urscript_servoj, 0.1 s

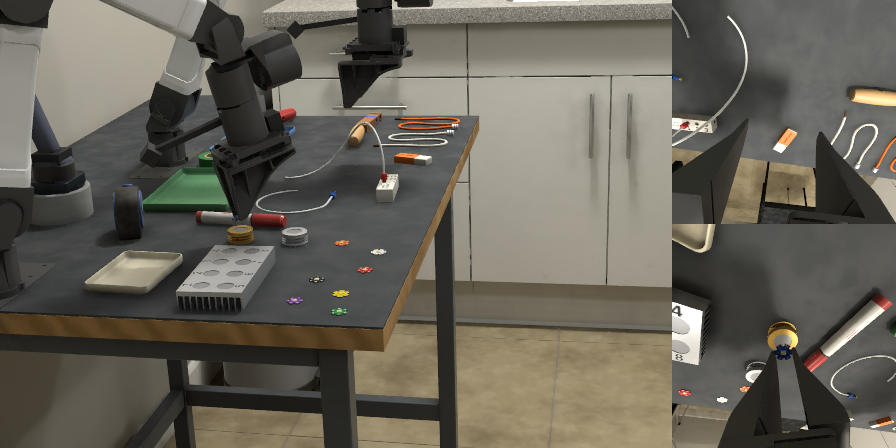R joints 40 12 108 47 90 2, 315 -89 44, 18 14 -97, -61 79 0, 19. L joints 1 24 76 80 90 0, 396 295 119, 1 0 -100, 1 100 0, 75. Camera 793 -1476 501, -23 92 -32, 97 22 -5
servoj([0.6909, 0.2167, 1.8792, 0.8177, 1.5753, 0.0307]) # right
rq_move(191) # right
servoj([0.0132, 0.4166, 1.3276, 1.3898, 1.5701, 0.0052]) # left
rq_move(0) # left

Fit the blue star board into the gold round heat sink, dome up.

servoj([0.6927, 0.2163, 1.8951, 0.7914, 1.5783, 0.0307]) # right
rq_move(197) # right
